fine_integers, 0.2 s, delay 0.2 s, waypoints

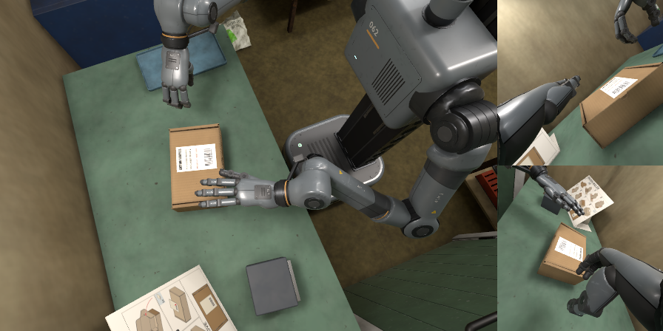R 590 -168 960, 0 -2 -100, 54 84 -1, 50, tips 16 13 124, 27 80 125, 6 80 125, -16 80 121. L 568 137 909, 47 -19 -86, -81 30 -51, 28, tips 58 -103 74, 33 -143 97, 6 -153 101, -22 -144 97. Base. Camera 579 294 1657, -10 -28 -96, -93 36 -1
58983,-16804,96042,8815,30084,-227,5038,1562,1292,12353,2654,7972,12468,560,7988,12501,-1556,8010,12102,56825,13663,90895,-15763,22874,-6303,2833,5779,-10304,7395,3331,-14267,9683,560,-15306,10133,-2187,-14421,9711,0,0,0

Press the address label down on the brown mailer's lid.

55305,-19571,98308,10690,29493,28,5017,1579,1310,12357,2696,7938,12465,560,7998,12497,-1586,8059,12087,61636,19601,92784,-15030,21206,-8239,2816,5779,-10301,7397,3306,-14267,9685,560,-15307,10134,-2148,-14377,9791,4,0,2
